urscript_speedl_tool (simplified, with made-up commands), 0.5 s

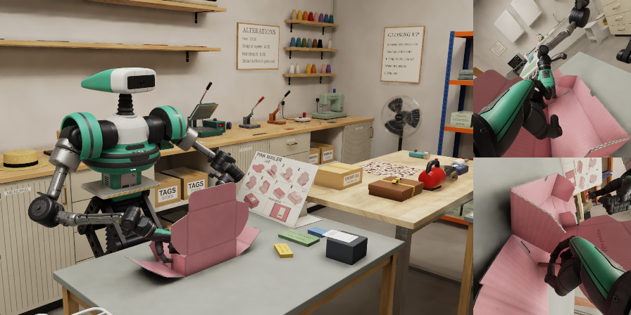R -202 693 1486, 41 85 -34, 70 -5 71, 0, tips 19 36 106, 21 50 107, 7 45 61, -11 43 56, -22 42 51. L -127 587 1648, -22 95 -22, 68 31 67, 22, tips 16 -21 106, 17 -72 107, 7 -44 74, -10 -41 66, -21 -39 60. Base. Camera 726, 0 21 98, 100 -1 0

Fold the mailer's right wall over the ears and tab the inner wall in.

right: speedl(in_tool([0.000, 0.000, 0.000, 0.00, 0.00, 0.00]), a=5)
right: rq_move(255)
right: set_thumb([0.000, 0.000, 0.000])
right: set_index([0.000, 0.000, 0.000])
right: set_middle([0.000, 0.000, 0.000])
right: set_ring([0.000, 0.000, 0.000])
right: set_little([0.000, 0.000, 0.000])
left: speedl(in_tool([0.000, 0.000, 0.000, 0.00, 0.00, 0.00]), a=5)
left: rq_move(193)
left: set_thumb([0.092, -0.075, -0.010])
left: set_index([0.004, -0.096, 0.008])
left: set_middle([-0.005, -0.081, 0.090])
left: set_ring([-0.006, -0.032, 0.072])
left: set_little([-0.005, -0.013, 0.043])
set_base([0.000, 0.000, 0.000])
